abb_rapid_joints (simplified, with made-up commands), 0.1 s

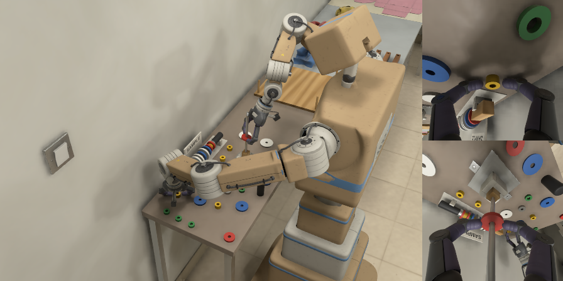R joints 109 3 -109 114 -58 -14 69, 366 -10 148, 31 26 -92, -65 76 0, 33, tips 0 -26 130, 0 24 130. L joints 74 35 -93 62 -50 7 -33, 518 256 2, 21 -36 -91, 86 51 0, 31, tips 0 24 130, 0 -23 130. Torso joints 476. Base. Camera -219 1226 1275, 40 -66 -64, -87 -50 -2
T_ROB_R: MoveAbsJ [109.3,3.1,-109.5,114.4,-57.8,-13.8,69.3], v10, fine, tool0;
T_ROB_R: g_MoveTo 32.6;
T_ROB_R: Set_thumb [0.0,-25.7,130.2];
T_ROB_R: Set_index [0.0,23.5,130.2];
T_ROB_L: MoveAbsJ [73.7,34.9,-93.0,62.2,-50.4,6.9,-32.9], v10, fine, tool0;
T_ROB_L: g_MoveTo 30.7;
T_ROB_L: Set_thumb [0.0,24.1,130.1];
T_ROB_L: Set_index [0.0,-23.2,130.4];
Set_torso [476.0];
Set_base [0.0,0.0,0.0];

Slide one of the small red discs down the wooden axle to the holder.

T_ROB_R: MoveAbsJ [104.6,2.0,-113.9,112.5,-54.4,-18.9,66.9], v300, fine, tool0;
T_ROB_R: g_MoveTo 17.8;
T_ROB_R: Set_thumb [0.0,-19.8,128.1];
T_ROB_R: Set_index [0.0,14.7,126.2];
T_ROB_L: MoveAbsJ [73.9,35.1,-92.9,62.6,-50.6,6.8,-32.8], v20, fine, tool0;
T_ROB_L: g_MoveTo 31.0;
T_ROB_L: Set_thumb [0.0,24.4,129.8];
T_ROB_L: Set_index [0.0,-24.1,130.5];
Set_torso [474.3];
Set_base [0.1,-0.1,0.0];
